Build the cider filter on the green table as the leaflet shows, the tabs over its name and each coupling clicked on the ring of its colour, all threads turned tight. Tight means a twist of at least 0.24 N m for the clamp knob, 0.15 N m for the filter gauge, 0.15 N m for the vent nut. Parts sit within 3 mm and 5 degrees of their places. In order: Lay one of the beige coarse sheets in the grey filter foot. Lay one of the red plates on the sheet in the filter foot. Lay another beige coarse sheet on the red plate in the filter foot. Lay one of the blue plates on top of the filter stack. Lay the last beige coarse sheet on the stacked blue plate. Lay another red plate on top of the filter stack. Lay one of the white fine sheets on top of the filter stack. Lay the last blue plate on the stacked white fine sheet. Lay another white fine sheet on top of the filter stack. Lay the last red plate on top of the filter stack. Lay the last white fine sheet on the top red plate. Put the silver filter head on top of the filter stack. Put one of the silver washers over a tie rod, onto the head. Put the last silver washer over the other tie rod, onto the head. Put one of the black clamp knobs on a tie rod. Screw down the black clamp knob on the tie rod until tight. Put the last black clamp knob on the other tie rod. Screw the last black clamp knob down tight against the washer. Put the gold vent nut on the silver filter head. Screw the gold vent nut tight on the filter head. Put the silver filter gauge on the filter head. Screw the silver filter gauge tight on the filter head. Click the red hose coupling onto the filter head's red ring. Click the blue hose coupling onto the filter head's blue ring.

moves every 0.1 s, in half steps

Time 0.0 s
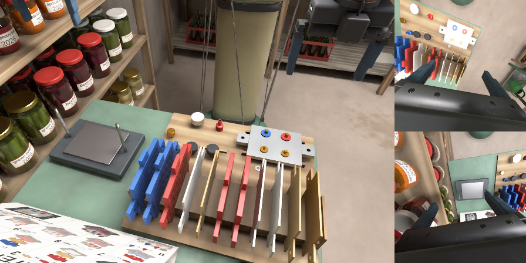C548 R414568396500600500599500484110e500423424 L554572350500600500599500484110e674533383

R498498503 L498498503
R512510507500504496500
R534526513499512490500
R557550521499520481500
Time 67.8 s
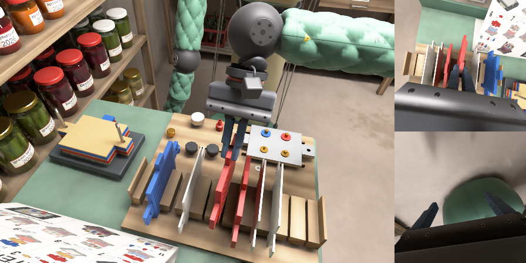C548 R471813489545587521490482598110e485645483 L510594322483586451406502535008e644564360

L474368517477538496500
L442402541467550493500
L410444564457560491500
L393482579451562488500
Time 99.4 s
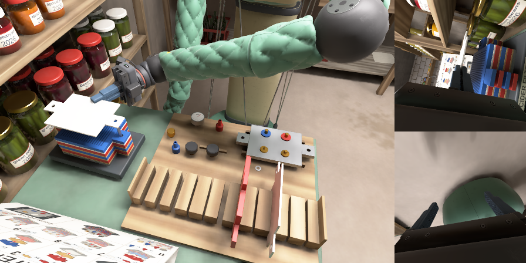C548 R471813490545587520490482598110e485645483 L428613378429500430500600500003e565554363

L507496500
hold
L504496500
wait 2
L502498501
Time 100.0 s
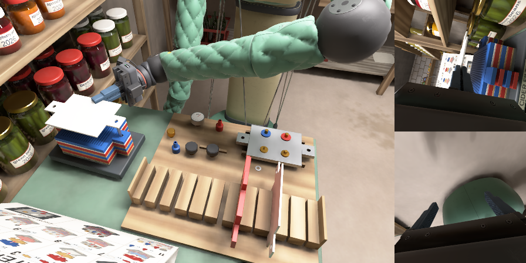C548 R471813490545587520490482598110e485645482 L428613377429500430500600500003e565554362

L501502503
L501506503
L501508503
L503510502
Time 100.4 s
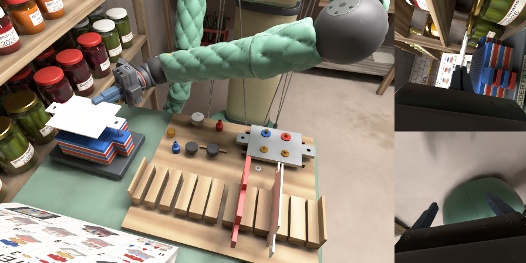C548 R471813490545587520490482598110e485645482 L428615377429500430500600500003e565555363

L503510502
L503510502
L502508501e493504505
L503506502
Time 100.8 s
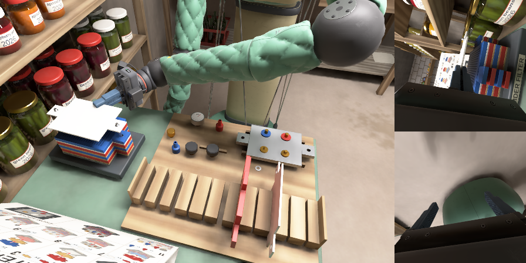C548 R471813489545587520490482598110e485645483 L428617378429500430500600500003e564556364

hold
hold
L503496499
hold
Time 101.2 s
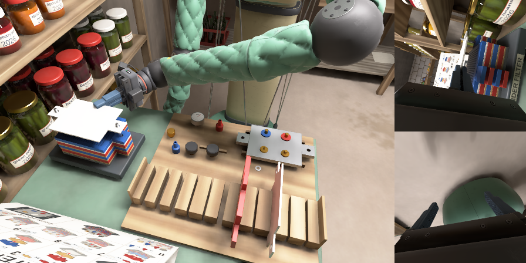C548 R471813490545587520490482598110e485645483 L428618378429500430500600500003e564556364

L503500499503500499500
L502504501512500495500
L502510501520500493500
L502510501522500494500
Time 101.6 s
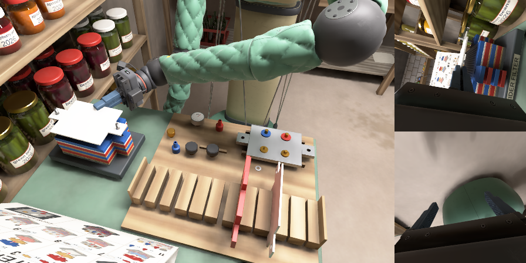C548 R471813490545587520490482598110e485645483 L428619377429508430503600508003e565556363

L503508502519500495510
L503502502511498497507
hold
hold
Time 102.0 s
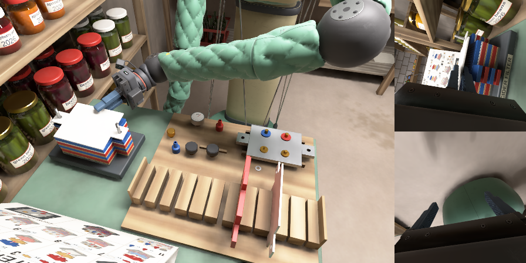C548 R471813490545587520490482598110e485645483 L428621377430515431505598517010e566557363

L508496509
L524494523
L539492536
L547488543
